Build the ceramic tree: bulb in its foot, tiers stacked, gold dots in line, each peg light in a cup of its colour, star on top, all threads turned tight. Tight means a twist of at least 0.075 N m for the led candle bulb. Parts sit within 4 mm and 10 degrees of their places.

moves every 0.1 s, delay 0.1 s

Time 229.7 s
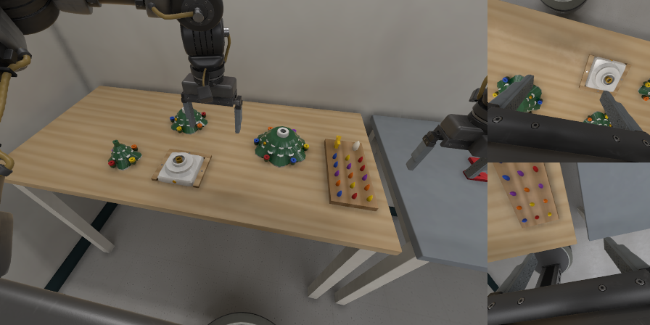C548 R604590327500600500598500481110e627505272 L476585359500600500402500519110e422506331

hold
R500498500 L500498500
R500495500e500495500 L500495500e500495500
R500490500e500489500 L500490499e500489500
R500484499e500484500 L500485499e500484500
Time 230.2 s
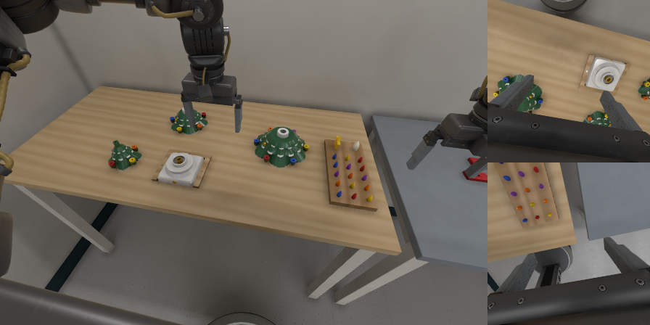C548 R604590327500600500598500481110e626505271 L476585359500600500402500519110e422506330

R499480499e500481500 L500480500e500481500
R499476500e500478499 L500476500e500478499
R500474500e499477499 L500474500e500477499
R500476500e500478499 L499476500e500478499
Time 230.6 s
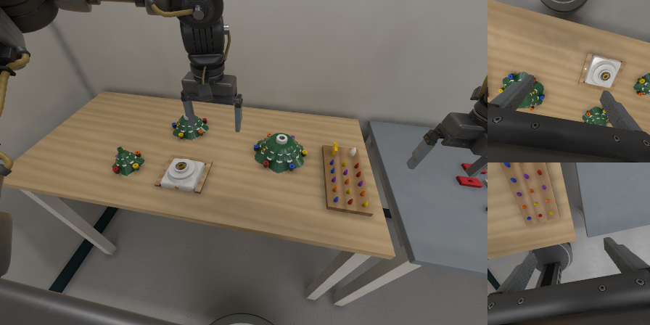C548 R604588327500600500598500481110e626505271 L476584359500600500402500519110e422505330

R500480500e500480500 L499479500e500479500
R500481500e500480500 L500480500e500480500
R500479500e500479500 L500479500e500479500
R500480499e500480500 L500481500e500480501
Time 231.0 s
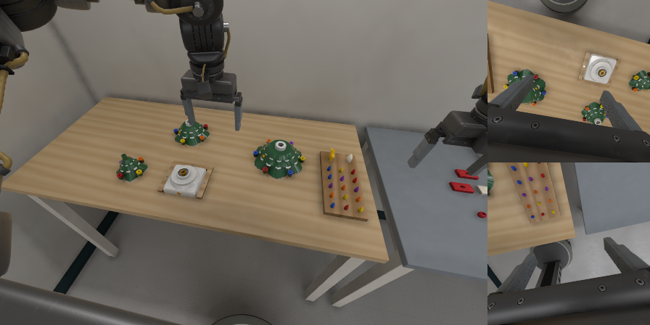C548 R604588327500600500598500481110e626504271 L476583359500600500402500519110e422505330

R500479499e500479500 L500480499e500479500
R500479500e500479500 L500479499e500479500
R500480500e500480500 L500479500e500479500
R500479500e500480500 L500479500e500480500
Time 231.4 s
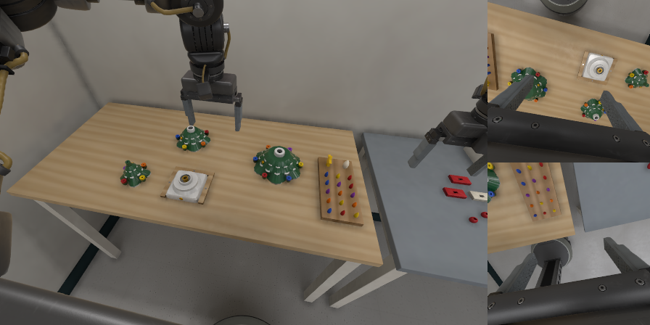C548 R604588327500600500598500481110e626504271 L476584359500600500402500519110e422505330

R500480500e500481500 L500481500e500481500
R500481500e500481500 L500481500e500481501
R500481500e500480500 L499481500e500480501
R500479500e500479500 L499479500e500479500
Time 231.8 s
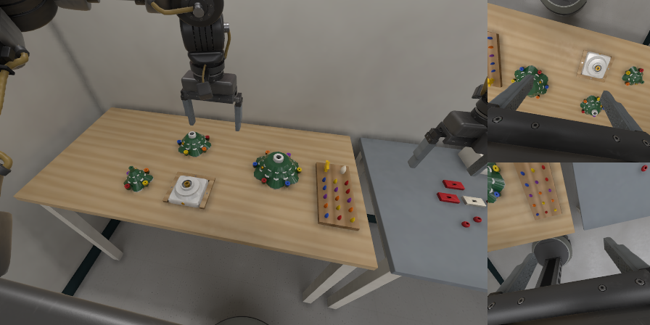C548 R604589327500600500598500481110e626505271 L476584359500600500402500519110e422505330

R500479500e500479500 L500479500e500479500
R499479499e500479500 L500478500e500479500
R500480499e500479500 L500480500e500480500
R500479500e500480500 L500480499e500480500
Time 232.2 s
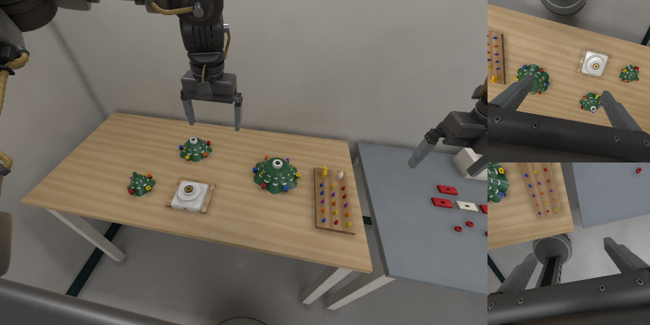C548 R604589327500600500598500481110e626504271 L476584360500600500402500519110e422505330

R500480500e500480500 L500480499e500480500
R500483500e501482501 L500482500e500481501
R500487500e501484502 L500487500e499484502
R500493500e501491501 L500494500
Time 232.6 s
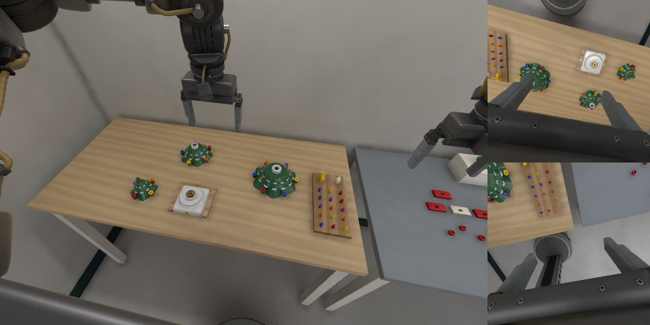C548 R604590327500600500598500481110e627505272 L476585359500600500402500519110e422506331

L500498500
hold
hold
hold
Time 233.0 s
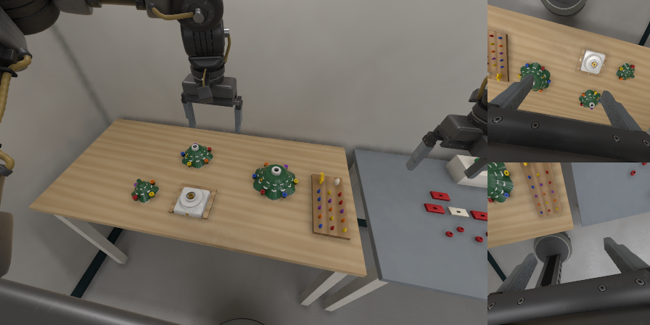C548 R604590327500600500598500481110e627506272 L476586359500600500402500519110e422506331

hold
L493507499500509500500e495495497
L486514498500519500500e489496496
L480519498500527500500e483502498
L478522498500533500500e481506500
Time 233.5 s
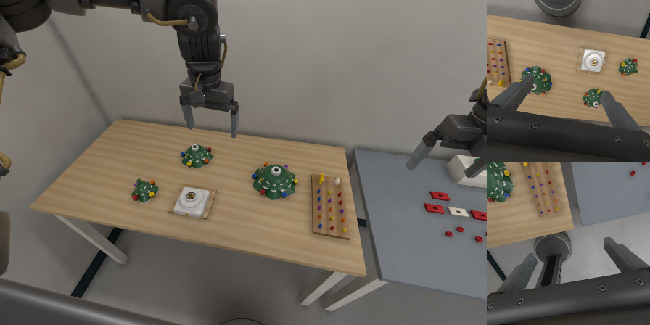C548 R604590327500600500598500481110e626506272 L472589359500600500407500537110e418505330

L478522498500536500500e482507501
L479521498500536500500e481511502
L480520497500536500500
L481520497500536500500
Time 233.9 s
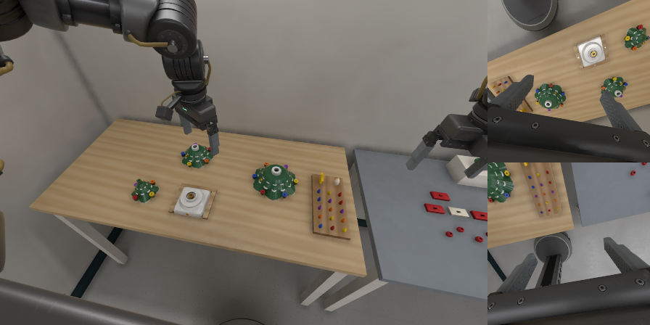C548 R604590327500600500598500481110e627506272 L463599358500600500439500579110e410510330

L481520498500536500500
L481520498500536500500
L481520498500536500500
L480520497500536500500
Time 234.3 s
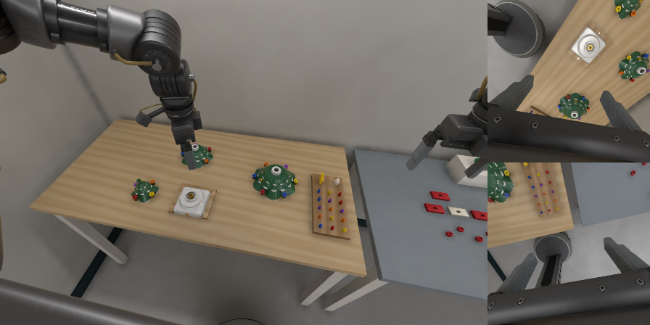C548 R604590327500600500598500481110e627506272 L455608357500600500489500599110e404514331

L479521497500536500500e480520501
L478522497500534500500e479522501
L481520498500527500500
L485515499501520500500
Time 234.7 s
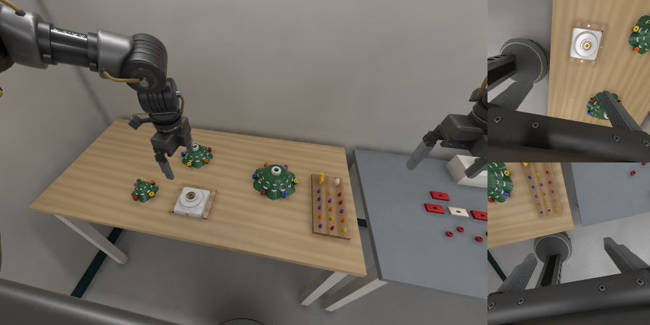C548 R604590327500600500598500481110e627506272 L446618356500600500539500592110e396522331

L493508499500511500500
L498502499500504500500
hold
hold
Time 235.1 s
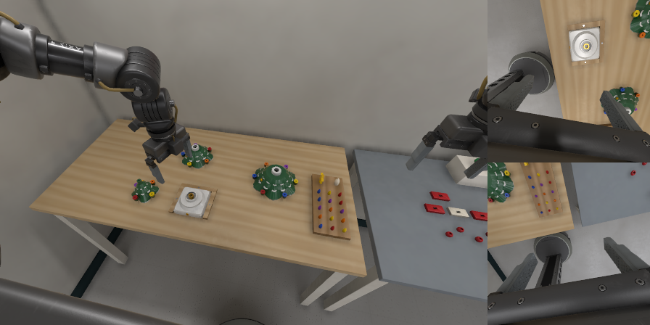C548 R604590327500600500598500481110e627506272 L443621355500600500552500585110e394523330

hold
B499500504
B498500512
B496500521
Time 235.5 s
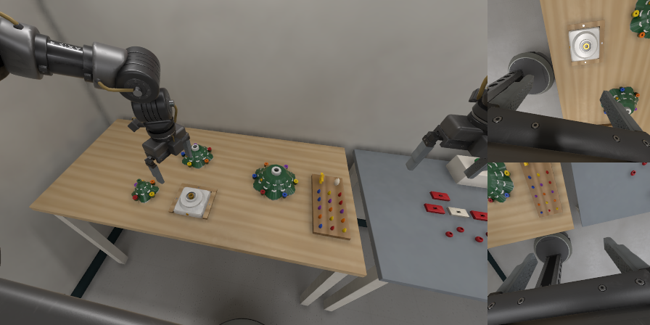C548 R604590327500600500598500481110e626506272 L443621355500600500552500586110e393523329

R498499500 B494500530
L498500499 B493500537
L497500499 B492500545
B490500552
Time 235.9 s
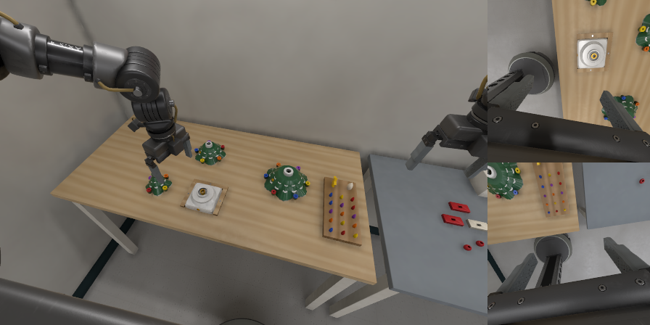C548 R603590327500600500598500481110e625506274 L443621355500600500552500586110e392523328

R499500500 B489499558
B488499563
L499499499 B487499568
B485499572
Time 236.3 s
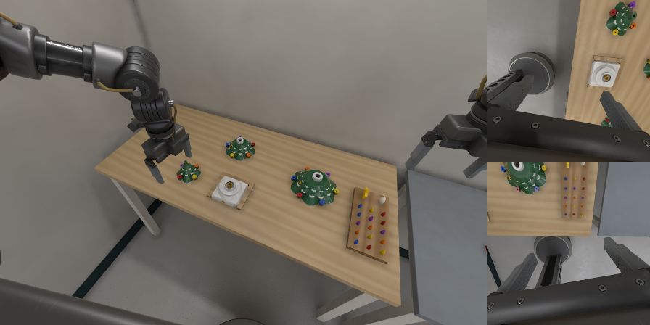C548 R603591327500600500598500481110e625506275 L442621355500600500552500586110e391523326

R499499499 B485499577
B485499579
R499499500 B485499580
L500500499 B484499580
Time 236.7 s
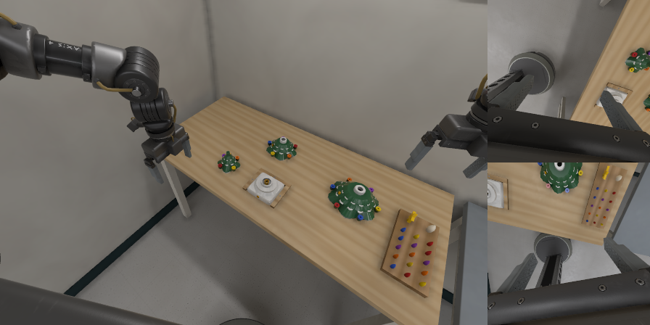C548 R603590328500600500598500481110e625506275 L442621355500600500552500586110e390523326

B484499581
B484499581
B485499579
B486499575
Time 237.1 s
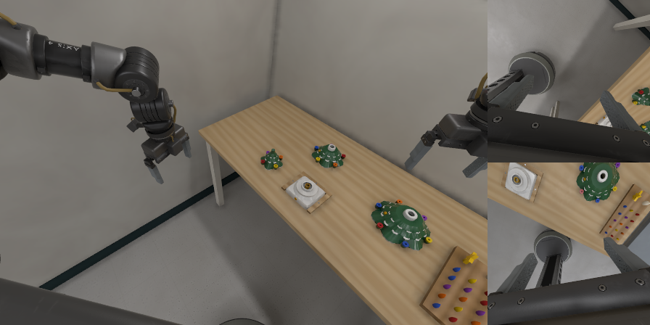C548 R603590328500600500598500481110e624506275 L442621355500600500552500586110e390523326

R500500499 B486499571
B487499567
B488499561
B489499555
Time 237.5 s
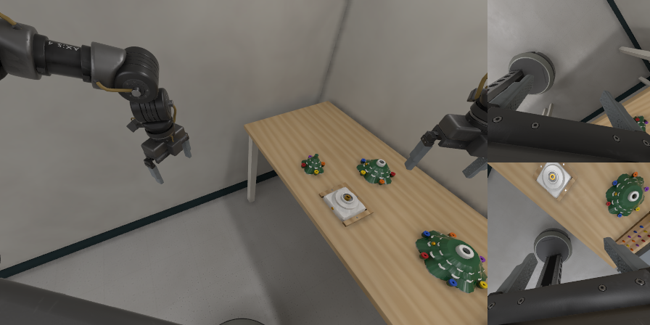C548 R603590328500600500598500481110e625506275 L442621355500600500552500586110e391523327

R501500499 L501499500 B491499549
B492499542
L502500501 B493499534
R502500500 B495499526
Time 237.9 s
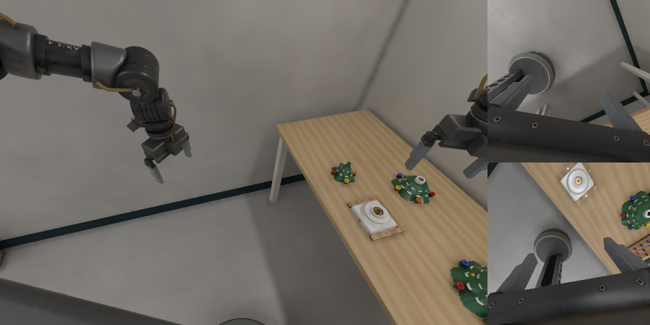C548 R603590327500600500598500481110e626506273 L442621355500600500552500586110e393523329

B497499519
B498500510
R502501499 L502500500 B501500502
B507500495
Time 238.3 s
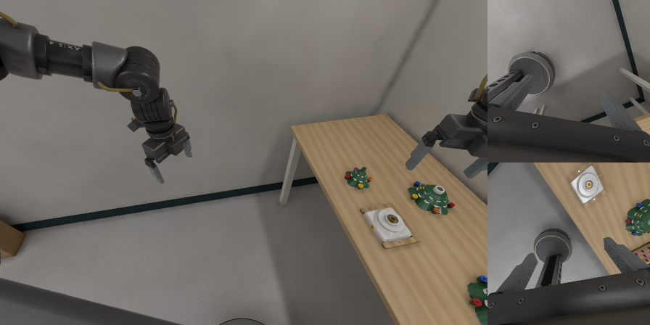C548 R604590327500600500598500481110e627506272 L443621355500600500552500586110e395523331

L501500501 B515499488
B524499481
B532499477
L502502504 B539499473
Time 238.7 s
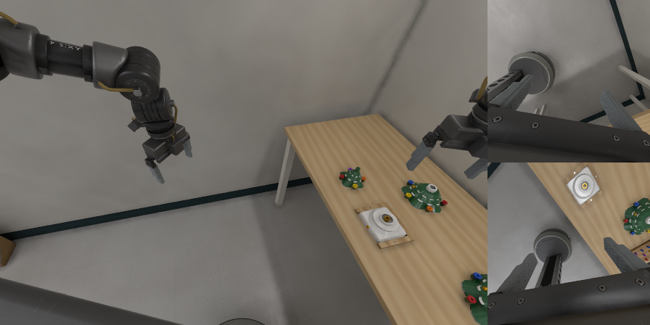C547 R604590327500600500598500481110e628506274 L443620356500600500552499586110e396523335

B545498466
R501501501 B551498460
L502499500 B556498457
B561497453
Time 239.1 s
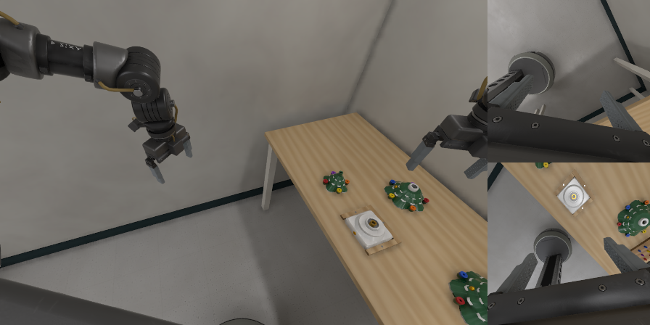C548 R604590327500600500598500481110e629506273 L443621356500600500552500586110e398523336

R502501501 B563497449
B566497448
B566497449
R501500500 L501500500 B566497448
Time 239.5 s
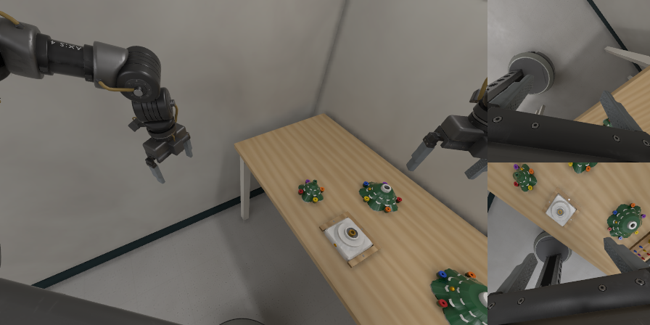C548 R604590327500600500598500481110e629506272 L443621356500600500552500586110e398523336

B565496448
B562497450
B558497454
B554497458
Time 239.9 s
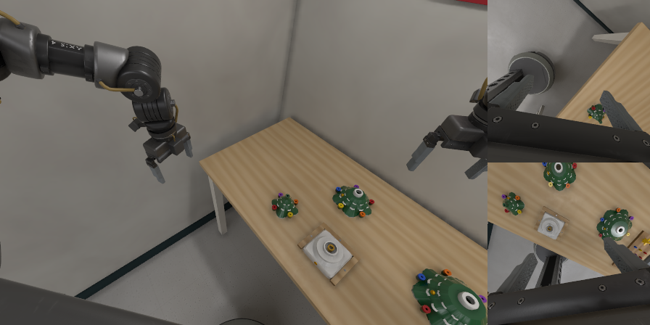C548 R604590327500600500598500481110e629506272 L443621356500600500552500586110e397523335

B549498462
L499499498 B543498469
B535498473
B528499479
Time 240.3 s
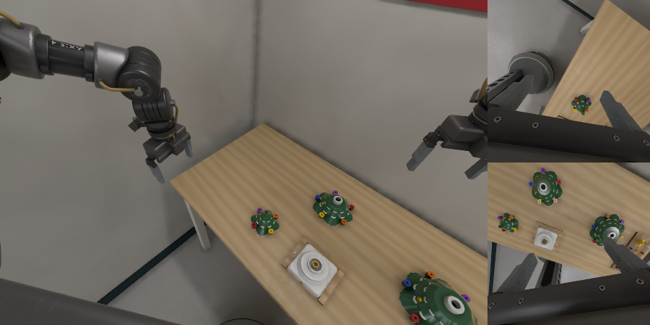C548 R604591327500600500598500481110e628506271 L443621355500600500552500586110e396523332

R499498497 L499498496 B520499487
R498498498 B511499493
L497499497
hold
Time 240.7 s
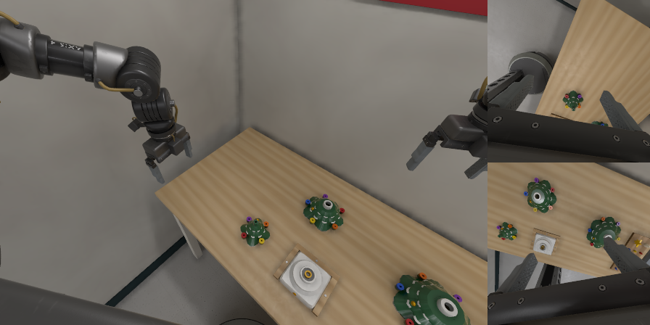C548 R604591327500600500598500481110e626506271 L443621355500600500552500586110e393523329

hold
hold
hold
hold
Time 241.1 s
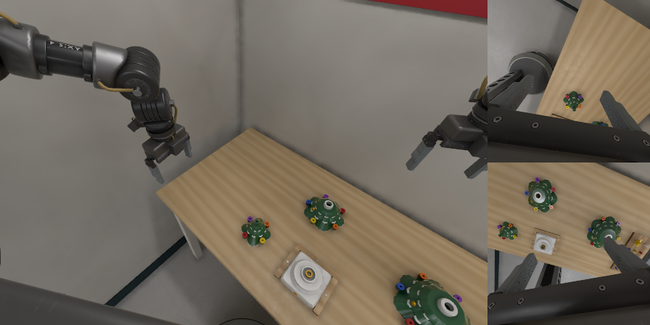C547 R604590327500600500598500481110e627506272 L443621356500600500552500586110e395523331

hold
hold
hold
R510507489500494500500 B500500500
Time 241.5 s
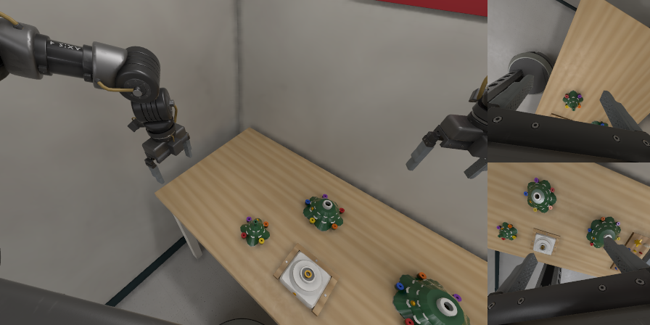C548 R604590327500600500598500481110e627506272 L443621355500600500552500586110e394523330

R522517480500486500500
R534526473500479500500
R541531469500473500489
R543533469500471500500
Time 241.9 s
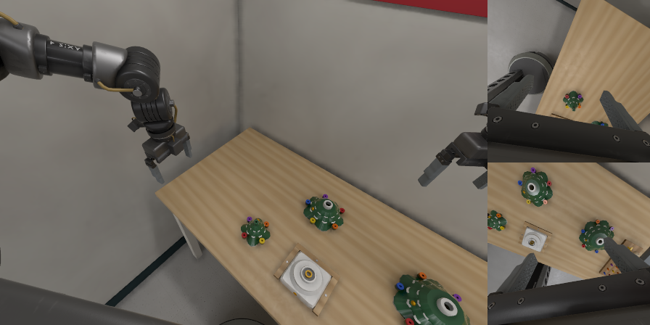C548 R614599318500600500600500505110e637513261 L443621355500600500552500586110e394523330

R541532472500470500480
R540532476500469499500e522530473
R538532479500469499486e520534475
R538533481500469499500e516531477
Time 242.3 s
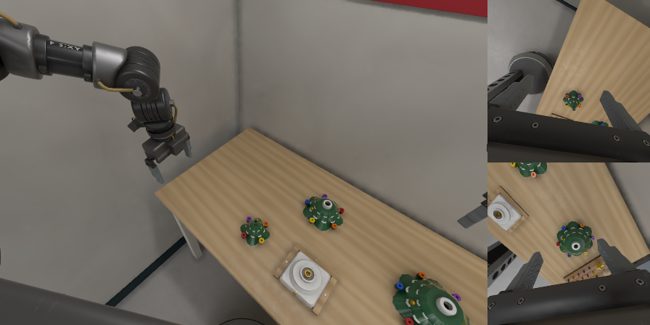C548 R632613307500600500588500548083e647526250 L443621355500600500552500586110e394523330

R538533481500469500493e513530479
R536532480500469500500e511528479
R535531479500469499492e509527480
R533530479500469499500e507527482
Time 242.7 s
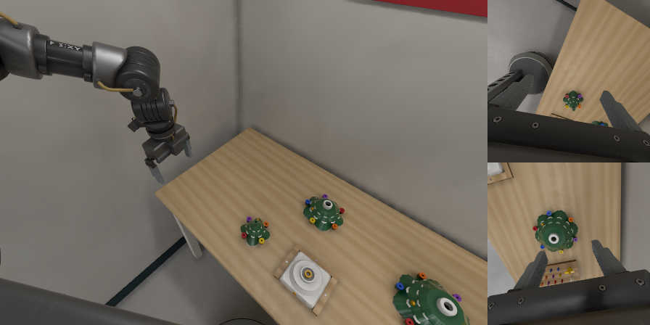C548 R648627299499600500558500582067e651538241 L443621355500600500552500586110e394523330

R532531479500469499493e506523481
R531531478500469500500e505521482
R530530476500469500493e504520483
R529531473500468500500e504518483
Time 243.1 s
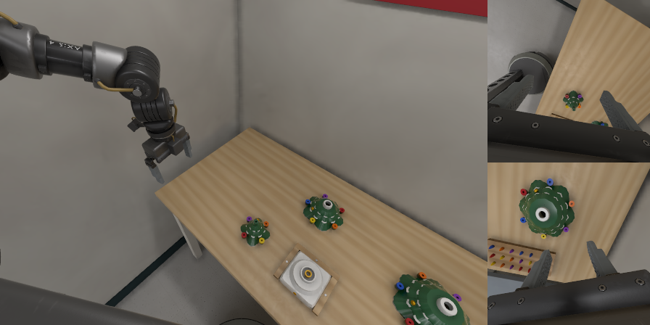C548 R662640289499600500515501599052e654548234 L443621355500600500552500586110e394523330

R528531472501469500493e502517484
R527530470501469500500e500514484
R526530468501469499500e502513486
R525531466500469499500e499512487
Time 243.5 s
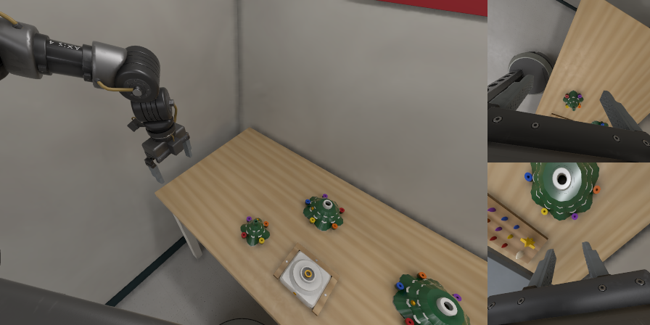C548 R674654277499600500469500595044e654554227 L443621355500600500552500586110e394523330

R525531463500469499500
R525531459500469500500
R524531457501469500497
R522532454501470500500
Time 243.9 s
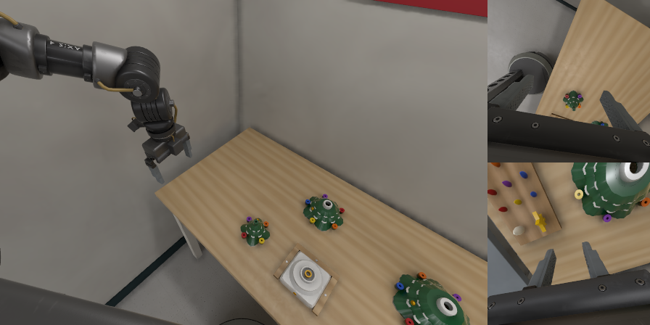C548 R685668260499600500430500571044e654559224 L443621355500600500552500586110e394523330

R519530453500473500500e498515492
R514524461500479499500
R510518471500485499500
R504509486500492500500
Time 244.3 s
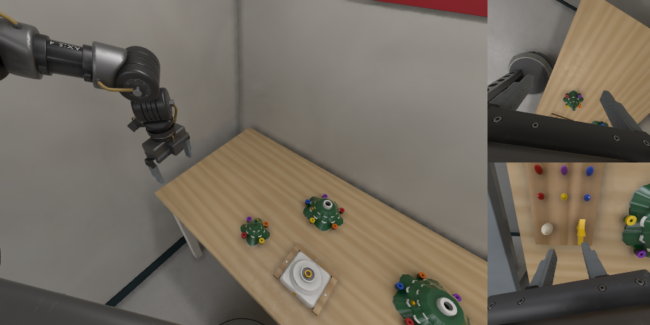C548 R693680242500600500409500541041e653564222 L443621355500600500552500586110e394523330

R500503495500497500500
hold
hold
R506504492
